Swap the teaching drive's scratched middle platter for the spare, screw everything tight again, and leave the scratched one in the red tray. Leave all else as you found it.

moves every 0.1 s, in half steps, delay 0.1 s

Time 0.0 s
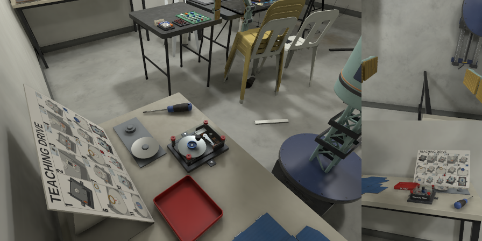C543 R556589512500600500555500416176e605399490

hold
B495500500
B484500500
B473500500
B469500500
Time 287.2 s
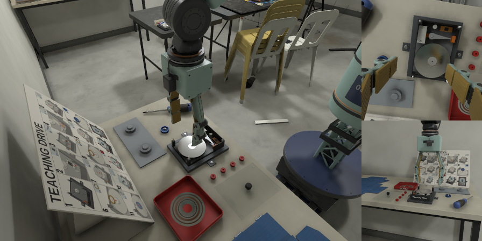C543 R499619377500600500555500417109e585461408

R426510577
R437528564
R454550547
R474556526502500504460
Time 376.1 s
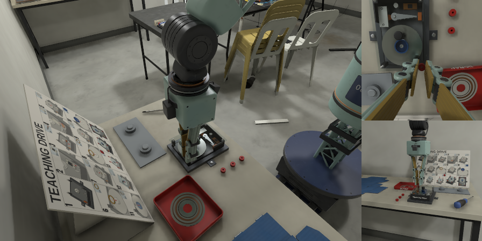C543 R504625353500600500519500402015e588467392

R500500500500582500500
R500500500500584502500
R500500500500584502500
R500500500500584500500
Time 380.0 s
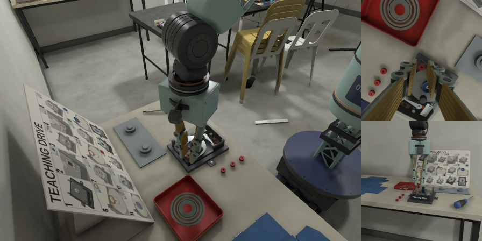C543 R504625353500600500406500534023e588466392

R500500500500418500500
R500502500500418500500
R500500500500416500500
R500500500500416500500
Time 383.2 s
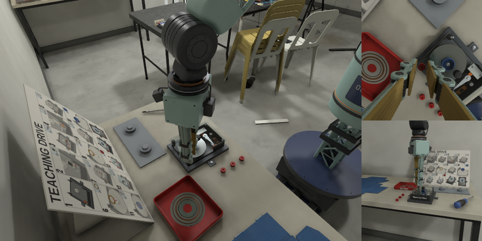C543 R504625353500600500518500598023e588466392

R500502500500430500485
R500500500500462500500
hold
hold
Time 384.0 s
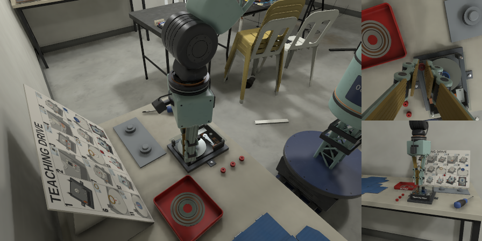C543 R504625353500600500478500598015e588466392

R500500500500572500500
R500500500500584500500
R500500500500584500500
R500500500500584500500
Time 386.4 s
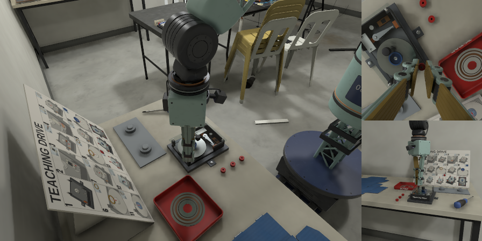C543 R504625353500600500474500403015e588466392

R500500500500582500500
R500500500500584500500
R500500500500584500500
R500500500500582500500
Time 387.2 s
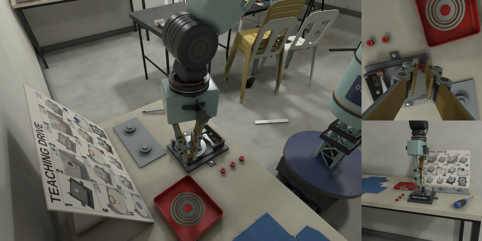C543 R504625353500600500400500493015e588466392

R500500500500582500500
R500500500500584500500
R500498500500584500500
R500498500500584500500
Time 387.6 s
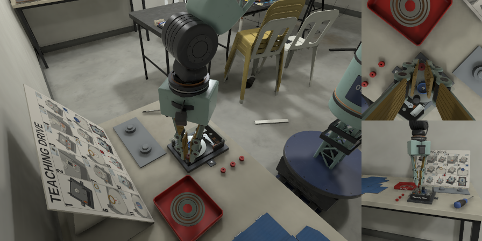C543 R504625353500600500415500552015e588466392

R500498500500564500500
R500498500500532500500
hold
hold
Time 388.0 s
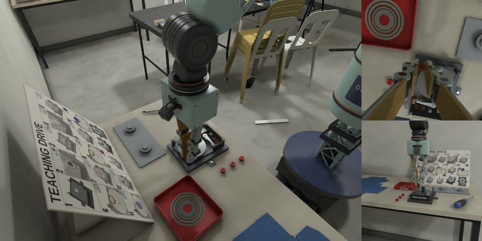C543 R504625353500600500440500580015e588466392

R500498500500498500510
R500498500500498500508
hold
hold
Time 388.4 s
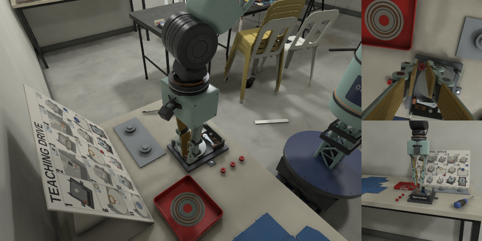C543 R504624353500600500439500579024e588466392

R500502500500496500500
R500502500500466500500
R500500500500434500500
R500500500500418500500
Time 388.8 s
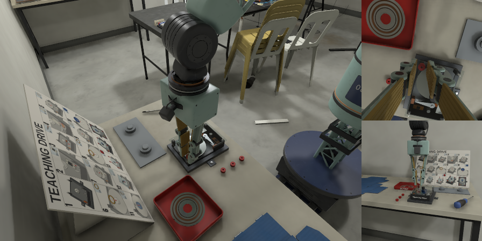C543 R504625353500600500422500562023e588466392

R500500500500416500500
R500500500500416500500
R500500500500418500500
R500500500500418500500
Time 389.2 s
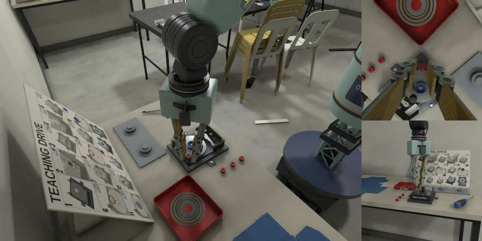C543 R504625353500600500401500513023e588466392

R500500500500416500500
R500500500500416500500
R500500500500418500500
R500500500500418500500
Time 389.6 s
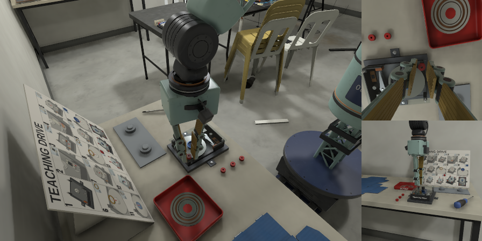C543 R504625353500600500416500446023e588466392

R500500500500416500500
R500500500500416500500
R500500500500418500500
R500500500500418500500
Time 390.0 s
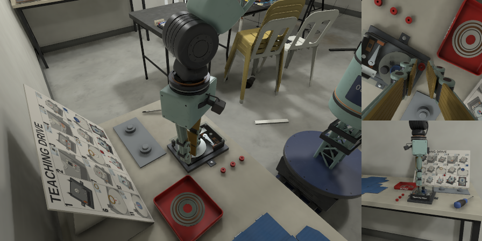C543 R504625353500600500456500410023e588466392

R500500500500416500500
R500500500500416500500
R500500500502418500500
R500500500502418500500
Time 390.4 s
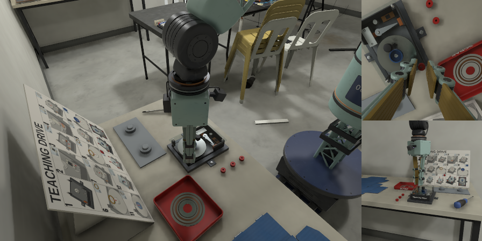C543 R504625353500600500516500401023e588466392

R500502500500416500500
R500500500500416500500
R500500500500416500500
R500500500500418500500
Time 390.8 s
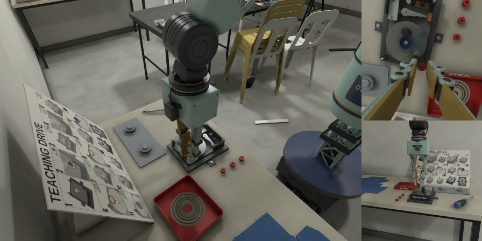C543 R504625353500600500571500429023e588466392

R500500502500418500500
R500498500500416500500
R500500500500416500500
R500500500500418500500
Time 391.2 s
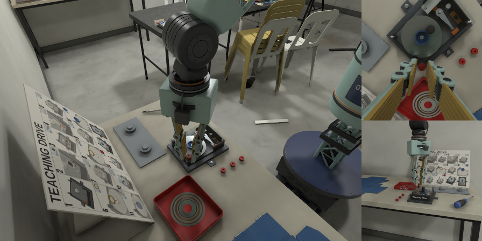C543 R504625353500600500599500483023e588466392

R500500500500418500500
R500500500500416500500
R500500500500416500500
R500500500500418500500
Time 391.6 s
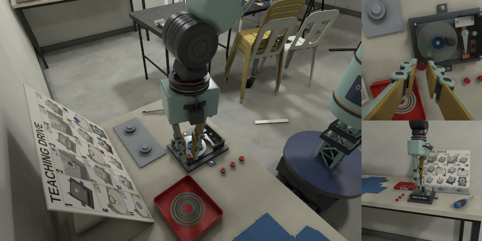C543 R504625353500600500590500544023e588466392

R500500500500418500500
R500500500500416500500
R500500500500416500500
R500500500500418500500
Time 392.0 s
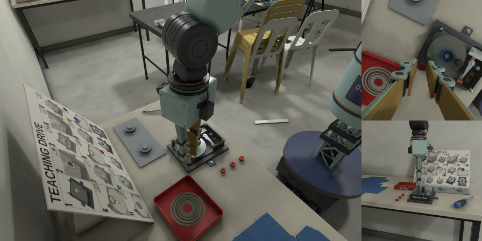C543 R504625353500600500541500591023e588466392

R500500500500418500500
R500500500500416500500
R500500500500426500485
R500500500500458500500
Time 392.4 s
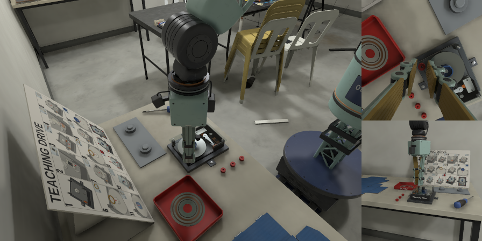C543 R504625353500600500489500599023e588466392

hold
hold
hold
hold
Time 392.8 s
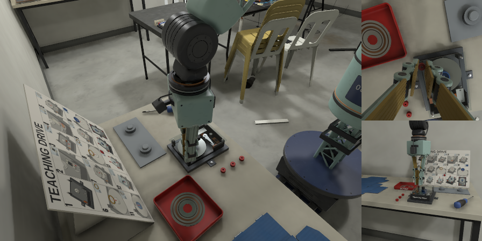C543 R504625353500600500477500597015e588466392

R500500500500510500500
R500500500500540500500
R500500500500570500500
R500500500500582500500
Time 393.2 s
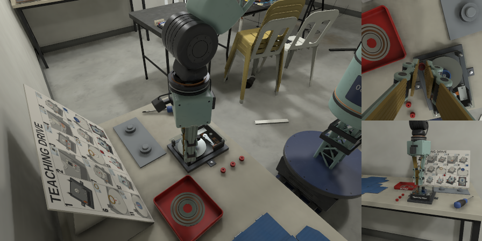C543 R504625353500600500497500600015e588466392

R500500500500584500500
R500500500500584500500
R500500500500582500500
R500500500500582500500
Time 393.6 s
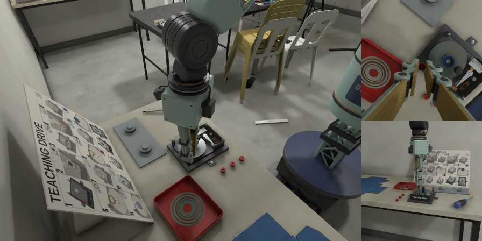C543 R504625353500600500556500583015e588466392

R500500500500584500500
R500500500500584500500
R500500500500582500500
R500500500500582500500
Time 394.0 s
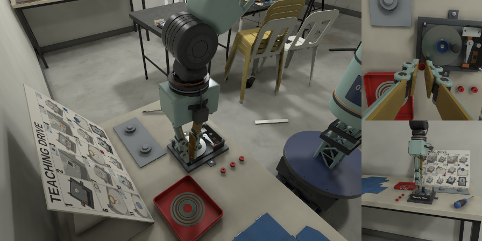C543 R504625353500600500596500528015e588466392

R500500500500584500500
R500500500500584500500
R500500500500584500500
R500500500500582500500
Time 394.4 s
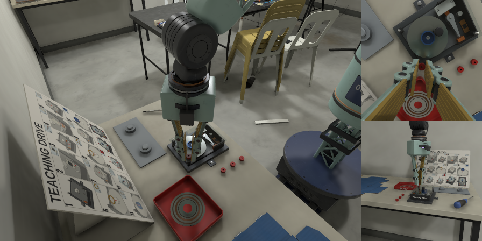C543 R504625353500600500597500474015e588466392

R500500500500582500500
R500500500500584500500
R500500500500584500500
R500500500500584500500
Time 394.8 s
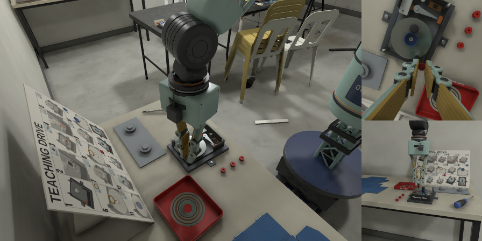C543 R504625353500600500564500423015e588466392

R502500500500584500500
R502500500500582500500
R502500500500582500500
R500500500500584500500
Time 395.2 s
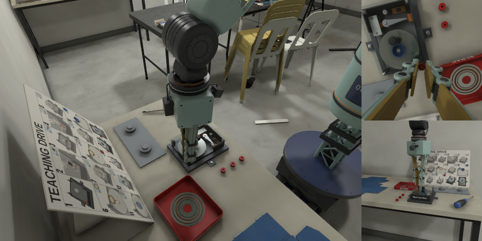C543 R504625353500600500507500400015e588466392

R500500500500584500500
R502500500500584500500
R502500500500584500500
R500500500500582500500
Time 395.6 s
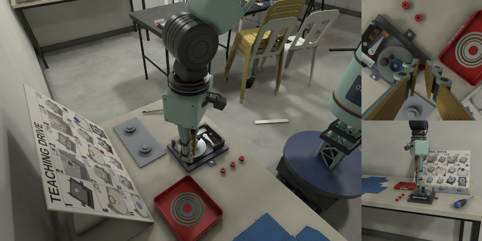C543 R504625353499600500447500415015e588466392

R500500500498582500500
R500500500498584500500
R500500500500584500500
R500500498500582500500
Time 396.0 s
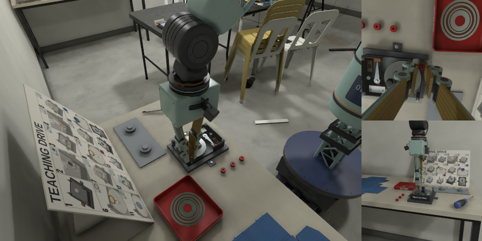C543 R504625353500600500408500461015e588466392

R500500498500582500500
R500500500498584500500
R500500500498584500500
R500500500500584500500
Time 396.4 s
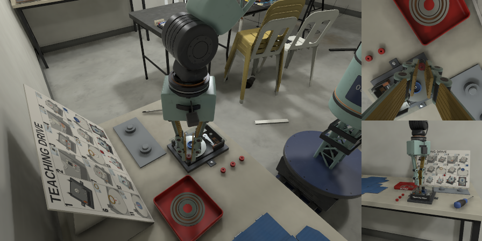C543 R504625353500600500402500522015e588466392

R500500498500582500500
R500498498500582500500
R500498500498568502500
R500498500500536500500
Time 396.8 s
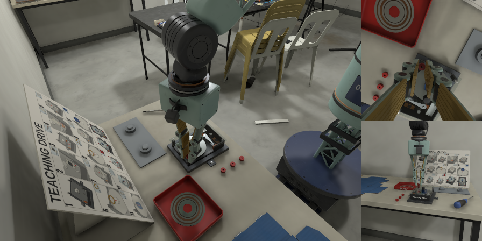C543 R504625353500600500432500574015e588466392

R500498500500510500500
hold
hold
R500498500500500500510
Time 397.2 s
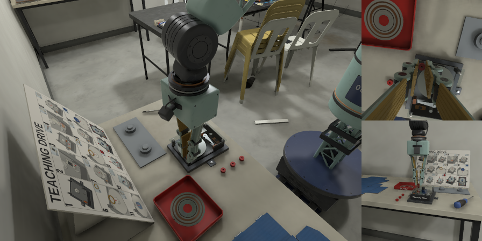C543 R504625353500600500440500580015e588466392

R500498500500500500508
hold
hold
R500502500
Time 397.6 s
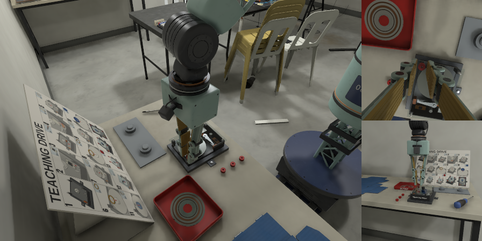C543 R504624353500600500440500580025e588466392

hold
R500500500500484500500
R500500500500452500500
R500500500500428500500
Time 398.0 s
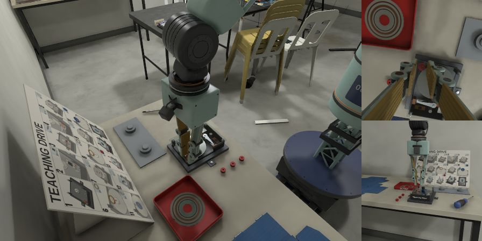C543 R504625353500600500428500569023e588466392

R500500500500418500500
R500500500500418500500
R500500500500418500500
R500502500500418500500
